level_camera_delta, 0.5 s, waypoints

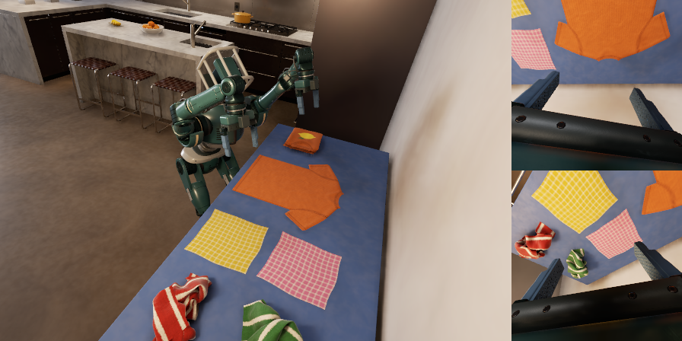R 5 539 896, 22 94 -25, 77 -1 64, 107. L 275 499 1199, 26 94 -23, 65 1 76, 107. Base. Camera 1761, 6 57 82, 100 -10 0

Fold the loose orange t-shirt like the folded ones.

R513529551504512501494 L517533520498473505499 B500500500
